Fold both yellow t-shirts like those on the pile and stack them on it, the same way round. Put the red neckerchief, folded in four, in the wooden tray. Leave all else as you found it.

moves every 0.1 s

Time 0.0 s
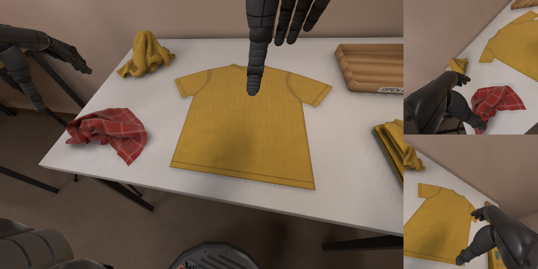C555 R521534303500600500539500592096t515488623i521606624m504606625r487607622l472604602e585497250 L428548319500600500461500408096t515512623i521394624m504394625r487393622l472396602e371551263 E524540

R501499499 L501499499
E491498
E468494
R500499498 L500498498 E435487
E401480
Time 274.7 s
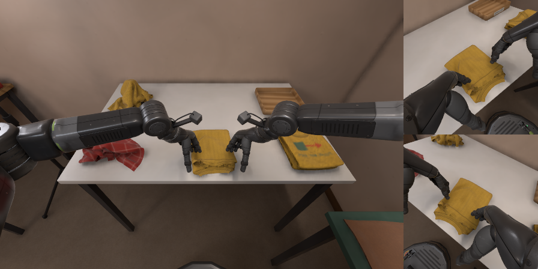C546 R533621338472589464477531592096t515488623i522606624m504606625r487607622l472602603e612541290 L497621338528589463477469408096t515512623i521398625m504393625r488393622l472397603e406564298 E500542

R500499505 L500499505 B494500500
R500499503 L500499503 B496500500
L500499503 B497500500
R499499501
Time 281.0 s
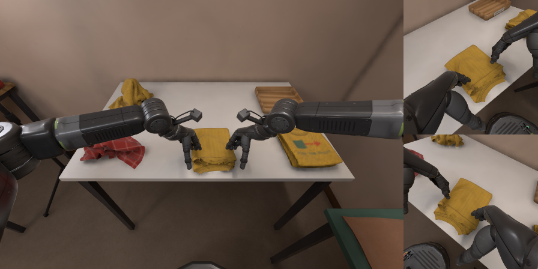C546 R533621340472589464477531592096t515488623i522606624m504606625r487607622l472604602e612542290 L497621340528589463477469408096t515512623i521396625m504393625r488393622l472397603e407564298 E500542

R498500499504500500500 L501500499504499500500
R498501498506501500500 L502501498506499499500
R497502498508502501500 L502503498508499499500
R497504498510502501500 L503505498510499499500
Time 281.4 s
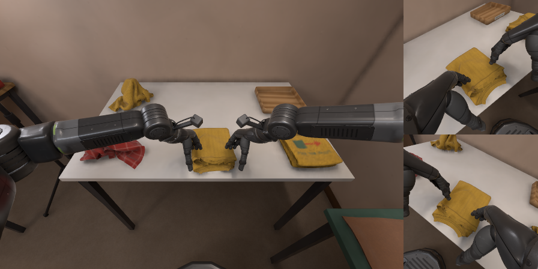C546 R532622340471591471478523595096t515488623i522606624m504606625r487607622l472604602e613542290 L498622340529591470478476405096t515512623i521396625m504393625r488393622l472397603e406565297 E500542

R497507497511501501500 L503507498511498499500
R497508497511501501500 L503508497512498499500
R497510497512502501500 L502510497512498499500
R497511497512502501500 L502511497512498499500
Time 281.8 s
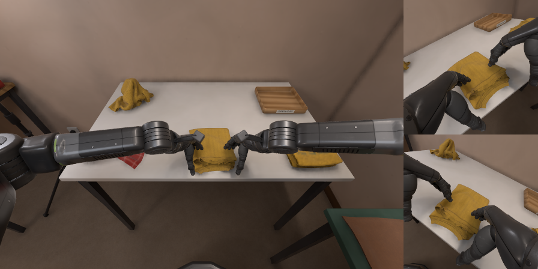C546 R531625340469594486480508598096t515488623i522606624m504606625r487607622l472605602e615546288 L499625340531594486480492402096t515512623i521396625m504393625r488393622l472397603e404569296 E500542

R498512497512502501500 L501513498512498499500
R499512498512502501500 L501513497512498499500
R499513498511501501500 L500514497511499499500
R500514498510501501500e503522495 L500514498509499499500e499515494
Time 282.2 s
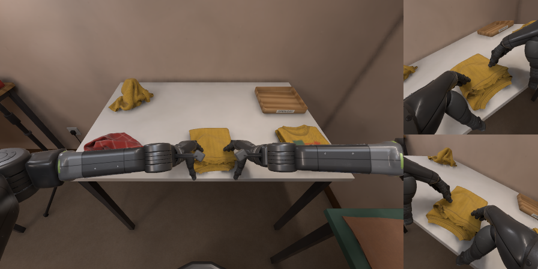C546 R530631340468595503482491598096t515488623i522606624m504606625r487607622l472605602e618557286 L499632340532595504483510402096t515512623i521396625m504393625r488393622l472397603e403577293 E500542

R500514498508500501500e502519495 L500514498507499499500e499513494
R500512498506500501500 L500511498506500499500e500511495
R500508498504500501500 L500509497504500499500
R500504499
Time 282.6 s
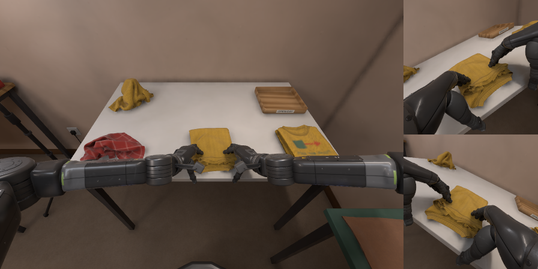C546 R531636339467594511483483597096t515488623i522606624m504606625r487607622l472605602e619564284 L500636339533594511483517403096t515512623i521396625m504393625r488393622l472397603e403582291 E500542

L500501499
hold
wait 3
R500499498502500500500 L499499498502500500500
R500500497503500500500 L499500497503500499500
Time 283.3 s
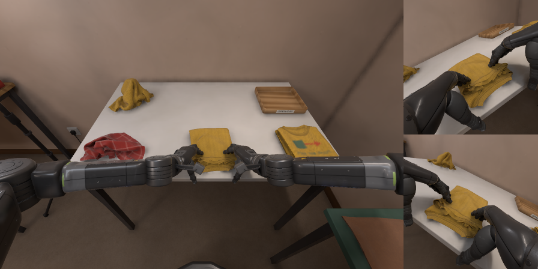C546 R531636340466594512483482597096t515488623i522606624m504606625r487607622l472605602e619565284 L500636339533594512483518403096t515512623i521396625m504393625r488393622l472397603e403582291 E500542

R500502495504500501500 L499502496505500499500
R499503494506500501500 L500503495506500499500
R499504494508500501500 L500504494508500499500
R500504493509500501500 L499504493508500498500
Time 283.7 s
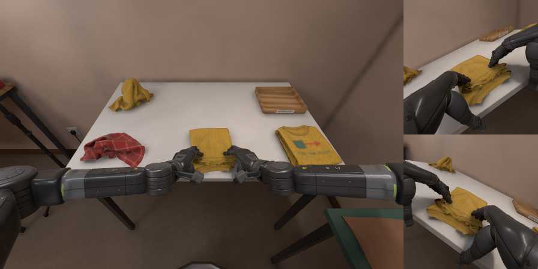C546 R530638338466592519483474595096t515488623i522606624m504606625r487607622l472605602e620570281 L500638338535592519483526405096t515512623i521396625m504393625r488393622l472397603e402586288 E500542

R500504493509500502500 L499505493509500498500
R500504493509500502500 L499504493509500498500
R499504493509500502500 L500504493509500499500
R499505493509500502500 L500504493509500499500
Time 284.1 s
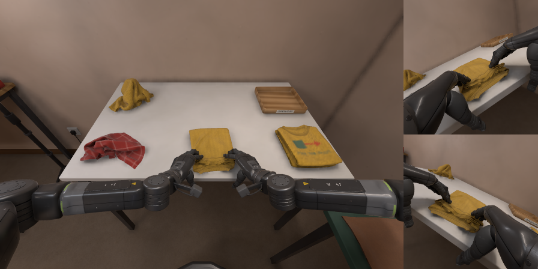C546 R531639336463588530484462591096t515488623i522606624m504606625r487607622l472605602e622577276 L499640336537588530484538409096t515512623i521396625m504393625r488393622l472397603e401592283 E500542

R500505494509500502500 L500504494509500498500e500512490
R500505494509500501500 L500504494509500498500e500512490
R500503494509500501500 L500504494509500498500e500511491
R499503494507500501500 L500504495507500499500e500511491
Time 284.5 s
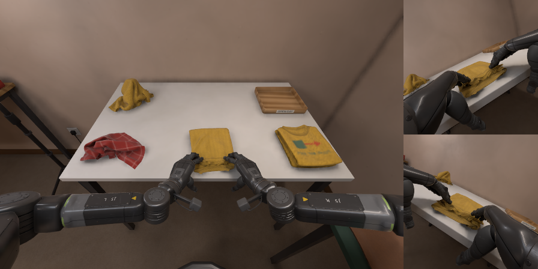C546 R530641335462584540484452586096t515488623i522606624m504606625r487607622l472605602e622583272 L500641335538584540485548414096t515512623i521396625m504393625r488393622l472397603e401597279 E500542

R500502496505500501500 L500502496505500499500e500508493
R499502498504500501500 L500502497504500499500e500505495
hold
hold
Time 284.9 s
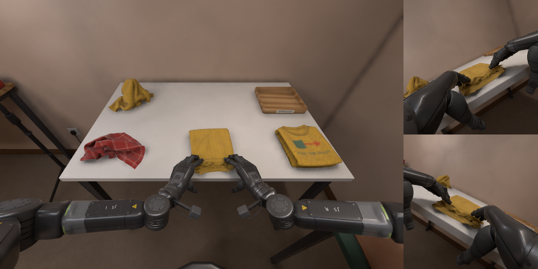C546 R530642334461580546485445583096t515488623i522606624m504606625r487607622l472605602e622585271 L500643334539580546486554417096t515512623i521396625m504393625r488393622l472397603e401600277 E500542

hold
hold
hold
hold
hold
R500499499
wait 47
R499496500499500500500 L500496500499500500500
R500493500498500500500 L500493500498500500500
R500488501496500499500 L499488501496500501500
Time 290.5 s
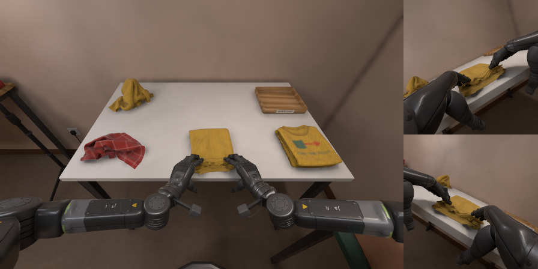C546 R530641334461580545485447583096t515488623i522606624m504606625r487607622l472605602e622585271 L500641334540580544486553417096t515512623i521396625m504393625r488393622l472397603e401599278 E500542

R500487502495500499500e502485507 L499487502495500501500
R499486504493500499500 L499486504493500501500
R500489505491500498500 L499489505491500502500
R500490507489500498500 L499490508489500502500
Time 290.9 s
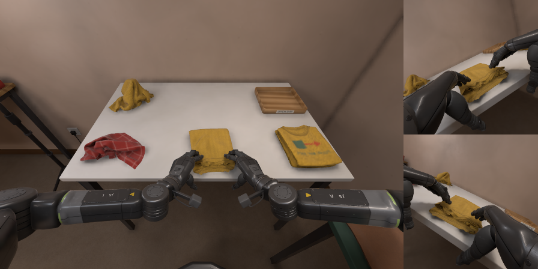C546 R530637335462584538485453587096t515488623i522606624m504606625r487607622l472605602e623578274 L500638335538584538485546413096t515512623i521396625m504393625r488393622l472397603e400594281 E500542

R500492510488500498500 L500491510488500502500
R499495509489500498500 L500495509489500502500
R499498507490500498500 L500498506491500502500
R500504503493500498500 L499504503493500501500
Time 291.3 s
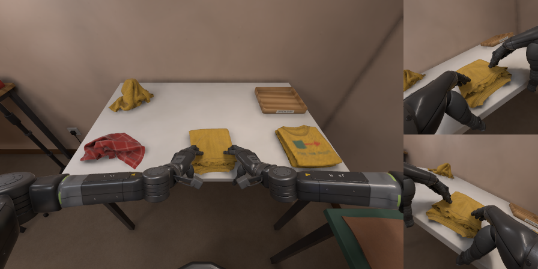C546 R530635338464591523484470594096t515488623i522606624m504606625r487607622l472605602e621571279 L500636338535591523484530406096t515512623i521396625m504393625r488393622l472397603e402588286 E500542

R500509501496500499500 L500509501496500501500
R500510499 L500511500
R500508500499500500500 L500509500499500500500e502501502
L499504500
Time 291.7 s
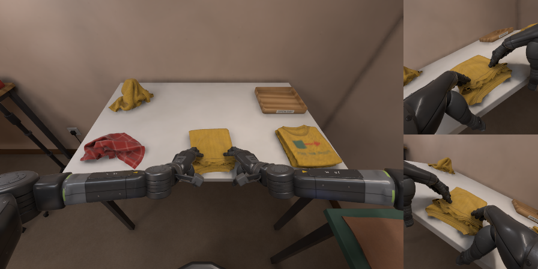C546 R531639338465592519483473595096t515488623i522606624m504606625r487607622l472605602e620572280 L500639338535592520483527405096t515512623i521396625m504393625r488392622l472397603e403588287 E500542

Lr500501500
Rr500499500 Lr500502500
Lm500501500
hold
R499500499
hold
R499500499501500500500r500500499 L500501498500500500500
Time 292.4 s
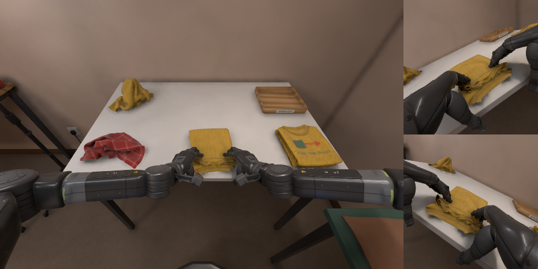C546 R530639338465592519483474595096t515488623i522606624m504607625r487607622l472605602e620572280 L500639338535592520483527405096t515512623i521396625m504393625r488392621l472397603e402588287 E500542

R500500498502500500500 L500501497502500500500m500501501r499502500
R500502496504500501500 L500502496504500499500
R500503495506500501500 L499503495505500499500m500502501
R500504494507500501500m500499501r500500501e502511493 L500504494507500499500
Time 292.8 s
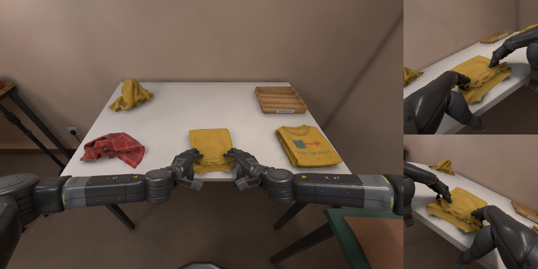C546 R531640337464590524483469594096t515488623i522606624m504607625r487607621l472605602e621575278 L499640338535590524484531406096t515512623i521396625m504392625r487393621l472397603e402590285 E500542

R499504493508500501500e502512492 L500505493508500498500r500502501
R499505492509500502500e501515490 L500505492509500498500
R499505492510500502500 L500505492509500498500m500503500
R500505493509500502500m501498500 L500505492509500498500
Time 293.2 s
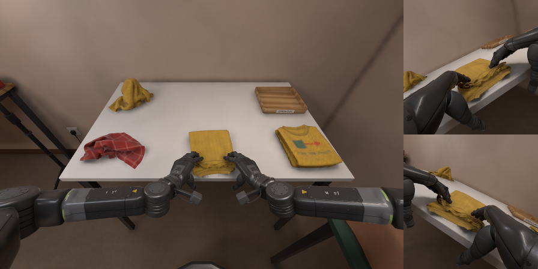C546 R530642335463586535484457589096t515488623i522606624m504607626r487607622l472605602e621581274 L500642335537586535484543411096t515512623i521396625m504393625r487393621l472397603e401596281 E500542

R500505493509500502500 L500505493509500498500
R500505493509500502500m500498500 L500505493509500498500m500503501r500502501
R499504494508500501500m500498500 L501505493508500498500
R499503496506500501500 L501504494506500498500
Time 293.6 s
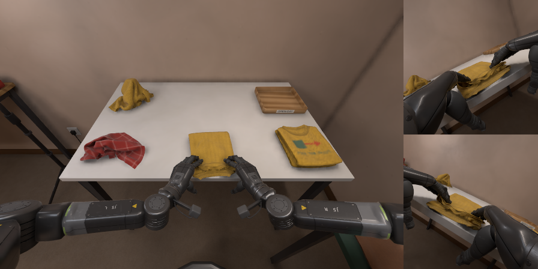C546 R530644333461581544485447584096t515488623i522606624m504607625r487607622l472605602e622587270 L499644334539581544485553416096t515512623i521396625m504393625r487393622l472397603e401601276 E500542

R499502496504500501500 L501503496504500499500
hold
R500500499501500500500
Rm499498500 L500500499
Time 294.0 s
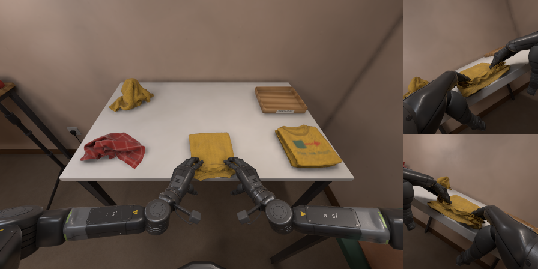C546 R530644333460578548486443581096t515488623i522606624m505606625r487607622l472605602e621588269 L500645333540578549486557419096t515512623i521396625m504393626r487393622l472397603e402603274 E500542

hold
hold
Lm499503500
L500500499500500500500r500503500
R499500500m500499500
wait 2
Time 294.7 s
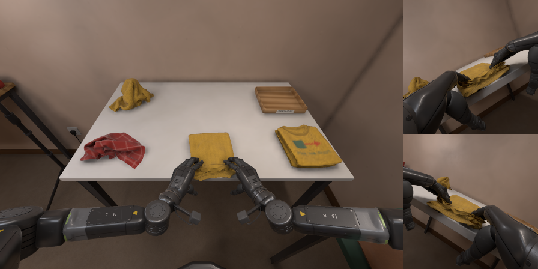C546 R530645333460578549486442580096t515488623i522606624m504606625r487607622l472605602e621588269 L500645333540578549486558420096t515512623i521396625m504394625r487394621l472397603e402603274 E500542

R500500500m500499501
Lr501501501
Rm500499501
hold
Rr500499500
Lm500502500
Lr500501501
Rm500499500
Lm500502501
Lr499502500
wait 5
Lm500501500
hold
hold
hold
hold
R499500500501500500500 L501501500501500499500
R499501499502500501500 L501502499502500499500m500502501
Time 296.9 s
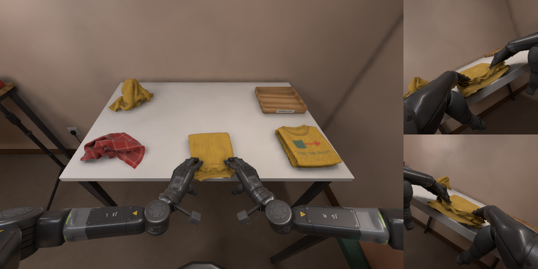C546 R530645333460577549486442580096t515488623i522606624m504606625r488607622l472605602e621589269 L500645333540577549486558420096t515512623i521396625m504394625r487393622l472397603e402603274 E500542

R500502498504500501500 L500503498504500499500
R500503496506500501500 L500503496506500499500
R499504495508500501500 L500504495508500499500e502507494
R499505495509500501500 L501505495508500498500
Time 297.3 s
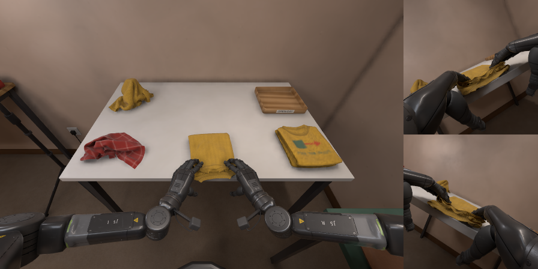C546 R530646332459573555487435575096t515488623i522606624m504606625r488607622l472605602e621592267 L500646332541573555487565425096t515512623i521396625m504393626r487393622l472397603e402606272 E500542

R499505495509500502500 L501505495509500498500
R500505495509500502500m499499499 L501505494509500498500
R499505494509500502500 L500505494509500498500
R499504494509500501500 L500505494509500498500i500498499r500502500
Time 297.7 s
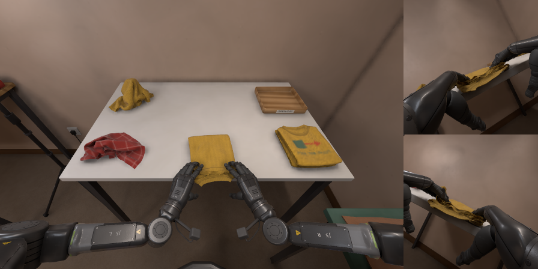C546 R530647330457564564488426566096t515488623i522606624m503607625r488607622l472605602e619596265 L500647330542564564489574434096t515512623i521396625m504393626r487393622l472397603e404609268 E500542

R499504494509500501500 L501505494509500498500m501502500
R499504494509500502500m500499501 L501505494509501498500
R499505494509500502500 L501504494509501498500i500497499m500503500
R499504493508500502500 L501504493509500499500i500496499r501501501
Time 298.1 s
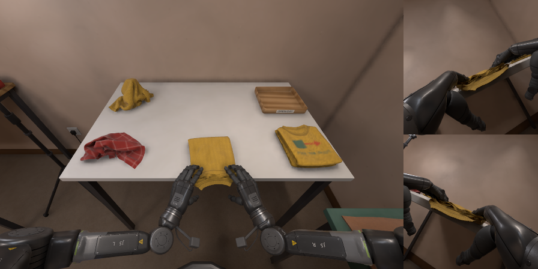C546 R530649328456554572490418556096t515488623i522606624m503607625r487607622l472605602e616601263 L500649328544554572490582444096t515512623i521396625m504394625r487394621l472397603e405612266 E500542

R499503493508500501500m501498501 L501504492508500499500
R499503493507500501500i499499500 L501503492507500498500m500502500
R499502494505500501500 L501502494505500498500i500501500
R500501496504500501500 L501501495504500499500
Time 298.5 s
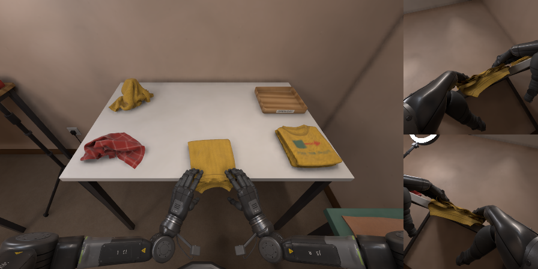C546 R529650326455547576491413548096t515488623i521606624m504607625r487607622l472605602e614604262 L500650326545547576492587452096t515512623i521393623m504394625r488393622l472397603e408615264 E500542

R500501498e498501503 Lr500501500
hold
R499499500 L500500500
hold
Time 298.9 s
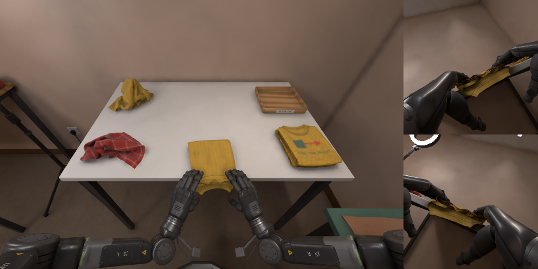C546 R529650325455544577492412546096t515488623i521606624m504607626r487607622l472605602e614604263 L501650325545544578492588454096t515512623i521394624m504394625r488393622l472397603e408615264 E500542

Lr499501500
hold
hold
Lr500501501
hold
Rm500498500
Lm500502501
Lr500501500
Rm500499500
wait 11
Lr501500500
Lm500503500
hold
Lr500501500
hold
hold
hold
Lm499502500
hold
Lr499501500
hold
hold
Lm500502501
hold
Lm501502501r500501501
Rt500511502i500491502m500495500r500495500l500497502 L499499500t500490502i500510502m501506500r500506501l500504502
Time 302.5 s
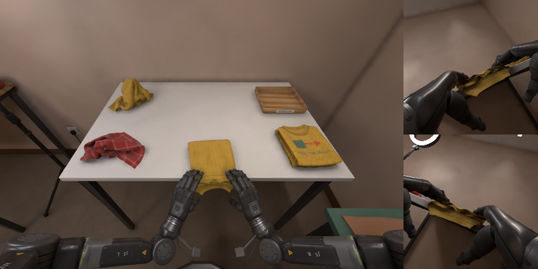C546 R529650325455544577492412546096t515488623i521606624m504606625r487607622l472605602e614604263 L501650325545544578492588454096t515512623i521394624m504394625r487393621l472397603e408615264 E500542

R499497499t500516502i500485502m500490500r500490500l500493504 L500497499t500484502i500516502m500511500r500511500l500508504
R499495499t500517501i500484501m500488500r500488500l500491505 L500496499t500483501i500516501m500512500r500512500l500510505
R500496499t500512500i500487500m500487500r500488500l500491504 L500496499t500488500i500514500m500512500r500512500l500511504
R500498500t500511500i500488500m500487500r500488500l501490504 L500498500t500489499i500500501m500512500r500513500l500512502
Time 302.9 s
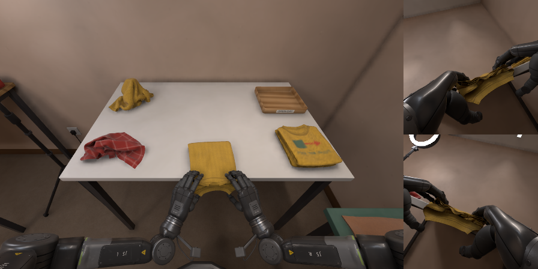C546 R529648325455544578492411546072t515507624i521592625m504595625r488594621l472594607e614603263 L501648325545544578492589454072t515494624i521408625m504405625r487404621l473411609e408615264 E500542

R500499501t500513500i500501500m500488500r500488500l500491502 L500499501t500487500m500512500r500513500l500511501
R500499501t500509500m500488500r500488500l500489501 L500499501t500486500i500497500m500512500r500513500l500511500
R500499501m500501500r500488500l500488500 L500499501t500493500i500507500m500501500r500502500l500493499
R500499501t500502500m500502500r500501500l500489500 L500499501t500502500i500499499l500494500
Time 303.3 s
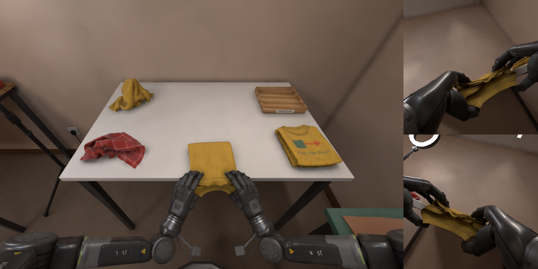C546 R529646325455544578492411545060t515517624i521593625m504590625r487586622l472580609e615603263 L501647325545544578492589454057t515481624i521408626m504409625r487410621l473416610e407615264 E500542

R500499501t500502500l500495500 L499499501t500499500i500503500m500499500l500503500
R500498501l500496500 L499497502i500507500l500511500
R500497502t500502500l501500500 L500496502t500498500i500513500l500510500
R500496502t500502500l500501500 L500496502t500498500i500512500l500502499
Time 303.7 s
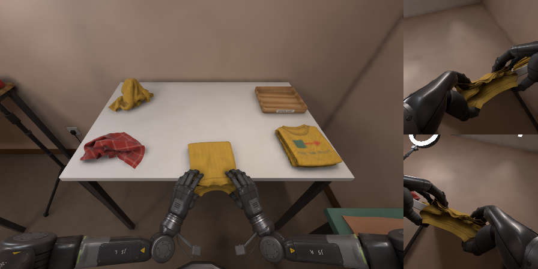C546 R529646325455544577492412546059t515519624i521594625m504592625r487590621l473575609e615602263 L501646325545544578492588454054t515481624i521414625m504409625r487409621l473424609e407614264 E500542

R499496501t500502500l500501500 L500497501t500498500i500512500l500502500
R499496501t500502500 L500497501i500512500
R499496501t500502500 L500497501t500498500
R500496501t501509498i500492501m500496500r500498500l500512500 L500497501t501489498i499506499m500505500r500503500l500493500
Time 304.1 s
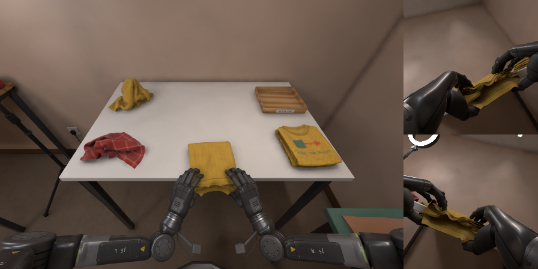C546 R529644326455544577492412546057t515521624i521594625m504592625r487590621l473577609e616602263 L501644326545544578492588454047t515478624i521423626m504409625r487410621l472426609e407614265 E500542

R499496501t502524493i500483500m500492499r500496500 L500497501t502473492i499513497m500510499r500505500l500493500
R499496501t504537486i499475499m500487499r500494500l500509500 L500497501t504461484i499521494m500515498r501507500l500496500
R499496501t504533485i499478497m500487498r500494500l500499500 L500497501t504468485i500522494m500513498r501507500l500502500
R500497501t503522490i500482496m500486498r500494500l500498501 L499498501t502483493m500510499r500506500l500506500e499496504
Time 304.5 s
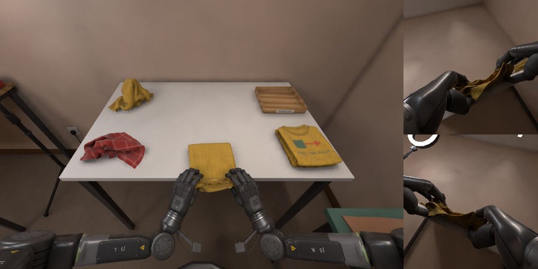C546 R529643326455544578492411546007t518554613i520574625m504578624r487583621l473586610e616601263 L501643326545544578492589454006t518448615i521430624m504424624r488417621l472421610e406614265 E500542

R500497501t500509498m500489499r500495500l500499500 L499499501t500496500i500516497m500505500r500504500l500506500
R500498501t499501502i500489498m500494500r500496500 L500498501t499502502i499513498m500502500r500503500l500506500
R500498501t498495504i500493499m500497500l500502499 L500498501t498507504i499510499m500500501l500505500
R500497501t498491505i500496499m500499500r500498500l499505499 L500498501t498508504i499507499l500504500
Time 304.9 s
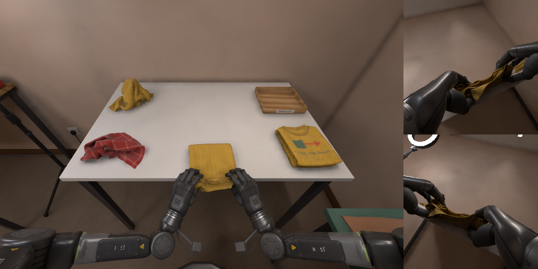C546 R529642327455544577492412546005t518553616i521572625m504573624r488579621l473584611e616601263 L501642327545544578492588454008t517452618i521433625m504426624r488421621l472428610e406613266 E500542

Rt498490506i500498500m500500501l499506498 L500498501t499509504i500504500m500499501
R500498501t498491504i500501500 Lt499507503i500502500l500502500
Rt499493503i500502501m500501501 Lt500505502i500501500m500499500
Rl500499500 Lt500504501
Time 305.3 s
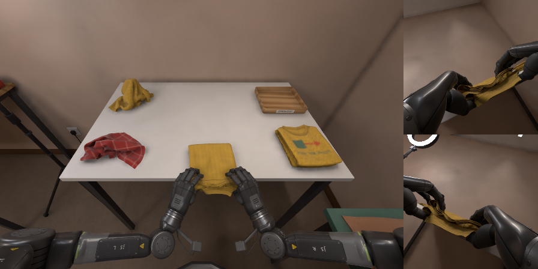C546 R529641327455544577492412546016t515542622i521572625m504574625r488578621l472589609e617600263 L501642327545545578492588454017t515462623i521435625m504425625r488421621l472431610e406613266 E500542

Rt500496501 Lt500503501
Rt500497501i500501500 Li500500501
Rt500497501l500499500 Lt500502500
Ri500501500 Lt500502500
Ri500501500 Li500500499l500501500
Rt500499500l500499500
hold
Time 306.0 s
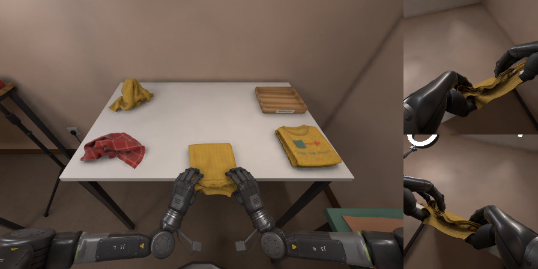C546 R529641327455544577492412546022t515537624i521574625m504574625r488578621l473587609e617600263 L501642327545545578492588454023t515467624i521434625m504425625r488421621l472432610e406613266 E500542

L500500501
hold
Rl500499500
Rt500499500
hold
R499499500t500501500 Lt500499500i500501500
R499497501t501506499i500497500m500499500r500499500l500499500 L500497500t500494499i500504500m500501500
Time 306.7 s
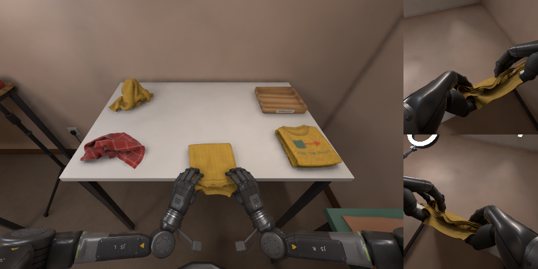C546 R529641327455544577492412546023t515536624i521574625m504574625r488578621l473585609e617600263 L501642327545545578492588454022t515466624i521434625m504425625r488421621l472432610e406613266 E500542

R499494501t501513496i500494499m500497499r500498500 L500494501t501487497i500507499m500503500r500501500
R500493502t502518493i500491498m500495498l500498500 L500493502t502482494i500510497m500505499r500502500
R500493502m500496499r500497500 L500493502
R499493502t501508497i500495499 L500494501i499508497m500503499r500502500l500501500
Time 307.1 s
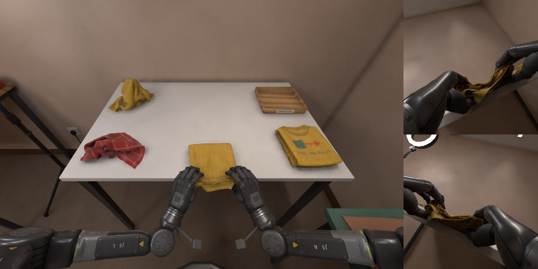C546 R529639328455544577492412546006t517549619i521569624m504571624r488575622l473583609e617600263 L502640328545545577492588454008t516456621i521437625m504429624r488423621l472432610e406612267 E500542

R499494501r500497500l500499500 L500494502t500496499i499506499m500501500
R499494501l500499500 L500494502t500497499i499505499m500499500
R499494501i499494499m500497500r500498500 L500493502i500506499m500500501r500501500
R499494501t500506498r500498500l500499500 L500494501t500495498i500507498l501501500
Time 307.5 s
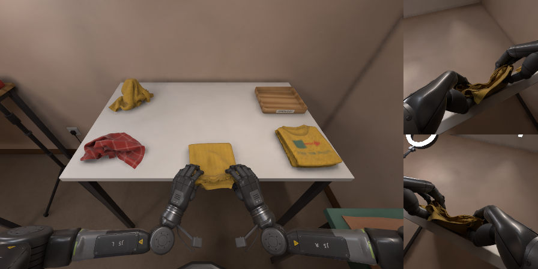C546 R528637328455545577492412546005t517549620i521569625m504570625r488572622l473582609e618599263 L502637328545545577492588454008t516456621i521437625m504429624r488424621l472433610e405611267 E500542

R500495501r500498500l500499500 L500494501m500501500r500501500
R500496501i500494499m500497499r500498500 Lt501494498r500501500l500501500
Rt501507497i500493499r500498500l500498500 Lt501493498i500507498r500502500
Rr500498500 Li500508498m500501500
Ri500493498r500498500 Lt501493497l500501500
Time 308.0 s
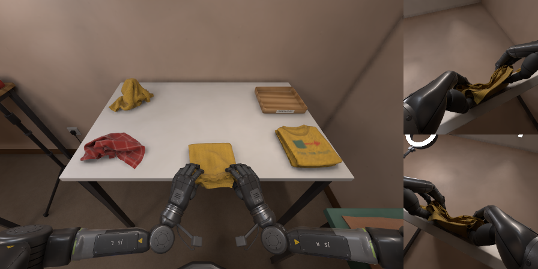C546 R528636329455544577492412546005t516549620i521568625m504569625r488570621l473581609e618598264 L502636329545545577492588454007t516456621i521437625m504430624r488426621l472434610e405611267 E500542

Rt501508497m500497499r500498500l500498500 Lt501492497m500502500r500502500
Ri500493498r500498500 Li499509497
Rr500498500 Lt500491496i499510497l500501500
Ri500492498r500498500l500499500 Lr500502500
Rm501496499r500498499l500499500 Lt501490496m500501500
Rr500498499
Rl500498500 Li499511497r500502500
Lt501489495m500502499l500501500
hold
Rl500499500 Lr500502500
Rl500499500
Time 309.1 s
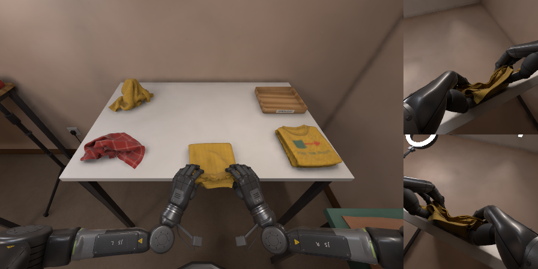C546 R528636329455544577492412546004t517550621i521569625m504569625r488565621l473576609e618598264 L502636329545545578492588454005t516455621i520437626m504433624r488432621l472436610e405611267 E500542

hold
Rl500499500 Lr500502500
Rl500499500
hold
Rl500499500 Lr500502500
hold
Rl500499500
Rl500499500 Lr500502500
hold
Rl500499500
Lr500502500
Rl500499500
Rl500499500
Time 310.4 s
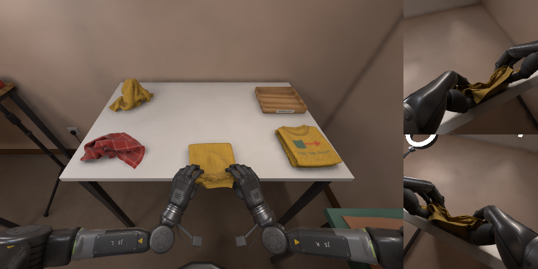C546 R528636329455544577492412546004t517550621i521569625m504569625r488565621l473572609e618598264 L502636329545545578492588454005t516455621i520437626m504433624r488438621l472437610e405611267 E500542

Lr500502499
hold
Rl500499500
hold
L499499500
R500495500499500500500l500499500 L499495500499500500500
R500491500497500500500 L499491501497500500500
R500485502495500500500 L500486502495500500500
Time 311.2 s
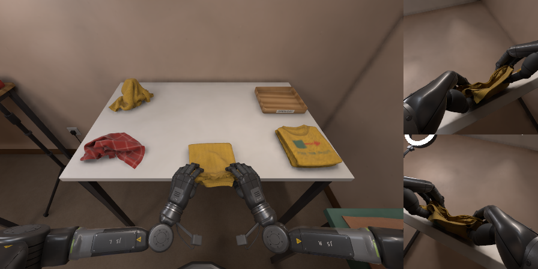C546 R528634329455546577492412548004t517550621i521569625m504569625r488565621l473571609e619597263 L502634329545546577492587452005t516455621i520437626m504433624r488439621l472437610e404610267 E500542

R499482503493500500500l500499500e508486503 L500482502493500500500
R500478504491500500500 L500478503491500500500
R500476504490500500500 L499475505490500500500e492486510
R500475506490500500500 L499476506489500500500
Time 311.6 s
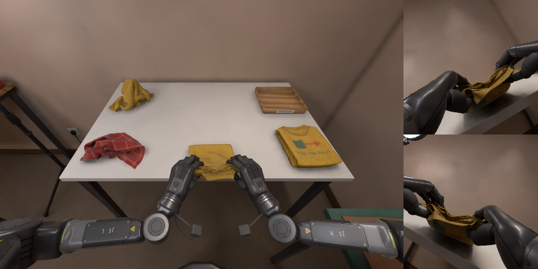C546 R528626330455556570492420559004t517550621i521568625m504569625r488565621l473570609e623591264 L502626330545556570492580441005t516455621i520437626m504433624r488439621l472437610e401607269 E500542

R499475507489500500500t500508496l500499500 L500475507489500500500
R500475509488500500500 L500476508488500500500
R499476509488500500500 L499476509488500500500
R500477511488500500500 L499477511488500500500
